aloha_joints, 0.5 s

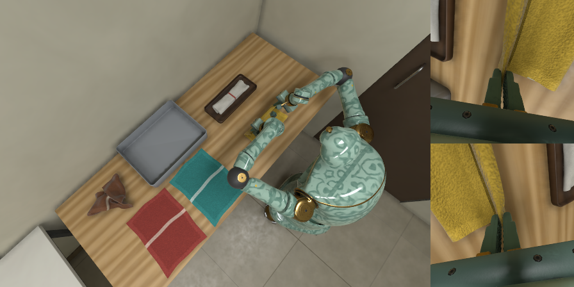R joints 124 42 -82 121 -137 112 -47, 573 -149 91, 42 3 -91, 91 -3 42, 5. L joints 135 25 -95 114 -127 103 -30, 564 59 90, 42 -1 -91, -91 -4 -42, 5. Torso joints 88. Base. Camera 379 514 1180, 25 -22 -94, -72 -70 -2
[2.364, 0.437, -1.655, 1.996, -2.219, 1.794, -0.530, 0.05, 2.167, 0.737, -1.440, 2.110, -2.383, 1.956, -0.827, 0.05, 0.088, 0.000, 0.000, 0.000]

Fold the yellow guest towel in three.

[2.356, 0.421, -1.736, 2.265, -2.478, 1.816, -0.231, 0.06, 2.116, 0.800, -1.508, 2.404, -2.630, 1.942, -0.595, 0.06, 0.088, 0.000, 0.000, 0.000]
